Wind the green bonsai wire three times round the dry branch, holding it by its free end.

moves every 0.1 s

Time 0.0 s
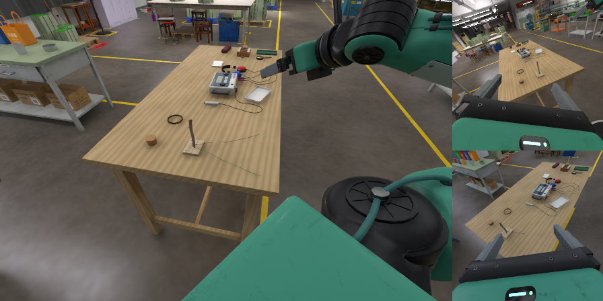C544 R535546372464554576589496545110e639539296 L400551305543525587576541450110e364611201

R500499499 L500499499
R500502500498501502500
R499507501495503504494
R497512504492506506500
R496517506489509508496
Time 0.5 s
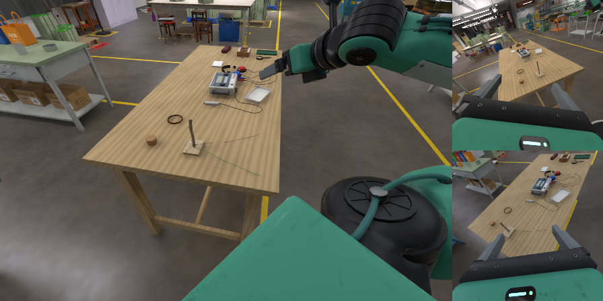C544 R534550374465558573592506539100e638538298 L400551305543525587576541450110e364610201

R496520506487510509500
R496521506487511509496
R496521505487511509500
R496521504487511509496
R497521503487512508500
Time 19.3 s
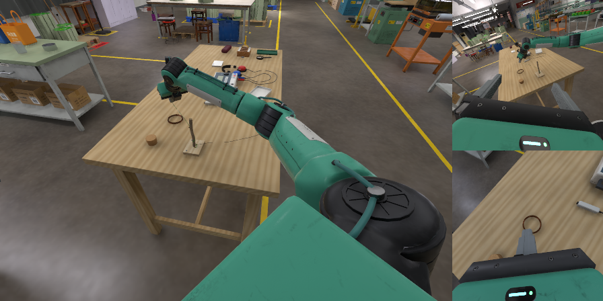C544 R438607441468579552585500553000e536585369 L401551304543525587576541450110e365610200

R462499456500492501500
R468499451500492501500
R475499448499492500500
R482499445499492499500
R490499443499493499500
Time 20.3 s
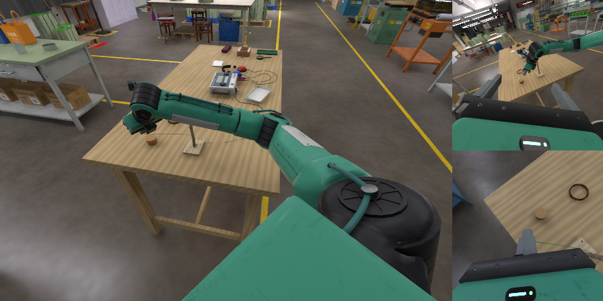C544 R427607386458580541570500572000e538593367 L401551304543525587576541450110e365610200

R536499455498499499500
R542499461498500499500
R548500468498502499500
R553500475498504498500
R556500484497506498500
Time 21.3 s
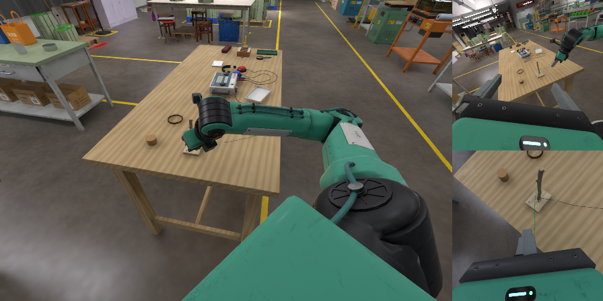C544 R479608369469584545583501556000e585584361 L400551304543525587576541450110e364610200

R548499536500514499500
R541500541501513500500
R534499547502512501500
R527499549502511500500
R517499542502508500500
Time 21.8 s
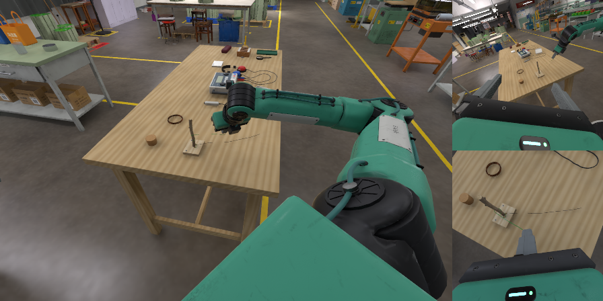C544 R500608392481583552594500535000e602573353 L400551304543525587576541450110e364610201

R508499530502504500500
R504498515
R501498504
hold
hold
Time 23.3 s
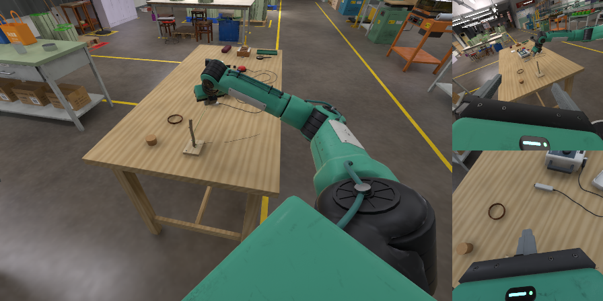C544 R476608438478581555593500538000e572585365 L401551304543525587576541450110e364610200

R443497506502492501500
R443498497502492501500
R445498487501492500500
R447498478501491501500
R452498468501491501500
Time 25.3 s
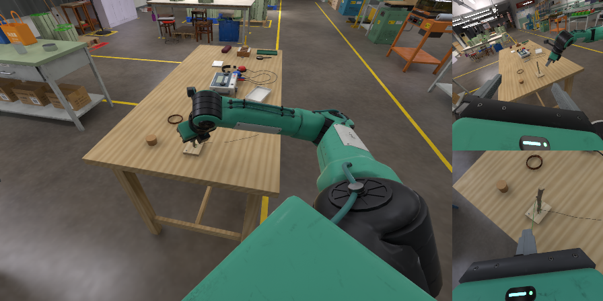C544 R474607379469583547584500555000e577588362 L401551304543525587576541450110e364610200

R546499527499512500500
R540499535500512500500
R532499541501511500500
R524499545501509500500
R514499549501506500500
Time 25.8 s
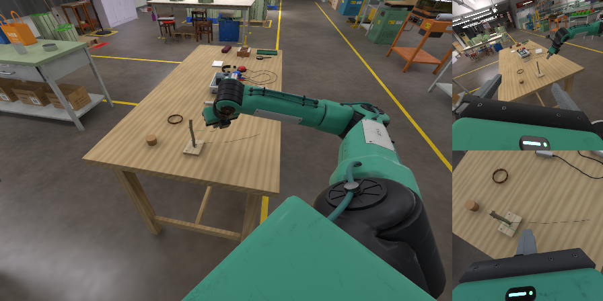C544 R491607400478582552592501538000e594579357 L400551304543525587576541450110e364610200

R505499548502504500500
R498499539502503500500
R495498527
R497498514
hold
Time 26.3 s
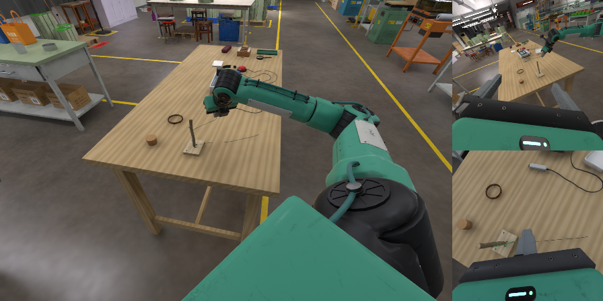C544 R490608415479582553594501535000e589581359 L401551304543525587576541450110e365610200

hold
R501498499
R500499499500500500500
hold
hold
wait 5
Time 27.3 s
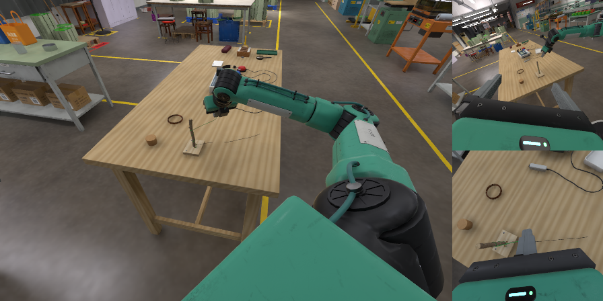C544 R490608415479582553594501535000e589581359 L400551304543525587576541450110e364610200

R500499499500500500533
hold
hold
hold
hold
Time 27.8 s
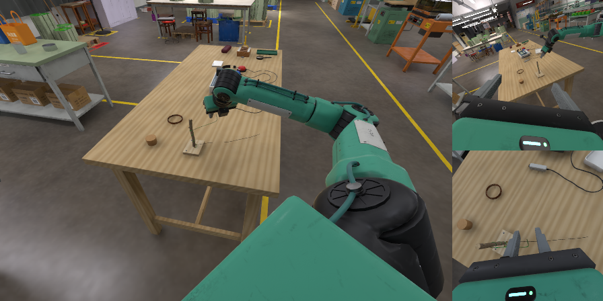C544 R490608415479582553594501535033e589581359 L400551304543525587576541450110e364610200

R502492496501500500500
R503481493
R505469487
R507460481
R509457476
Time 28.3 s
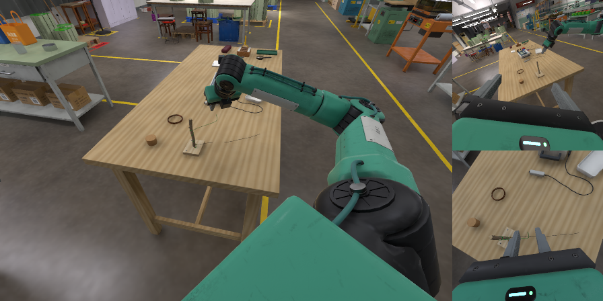C544 R493594409479581554594501535033e591578359 L400551304543525587576541450110e364610200

R510457474
R509463476
R506473481
R504484488
R502493494
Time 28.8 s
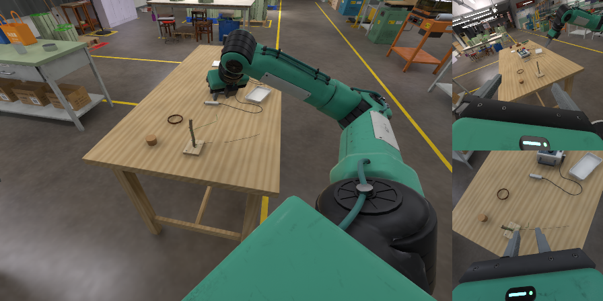C544 R496580400479581554593500536033e592572359 L400551304543525587576541450110e364610200

hold
hold
hold
hold
hold
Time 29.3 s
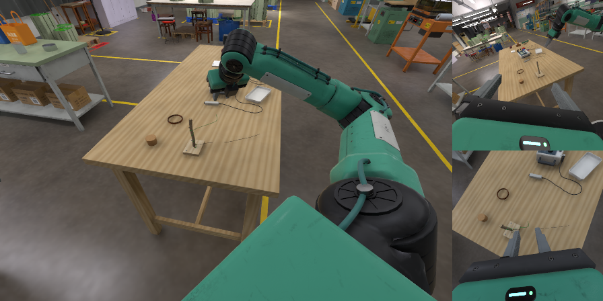C544 R496580399479582554593500536033e592572359 L400551304543525587576541450110e364610200

hold
hold
hold
hold
hold
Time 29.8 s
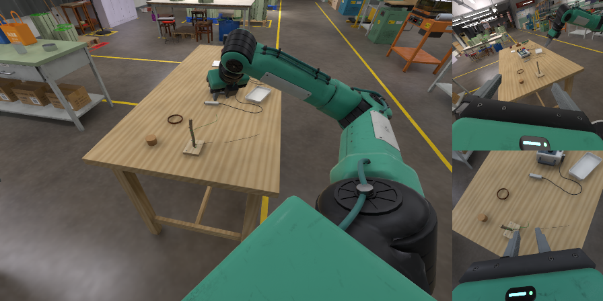C544 R496580399479582554593500536033e592572359 L400551304543525587576541450110e364610200

done
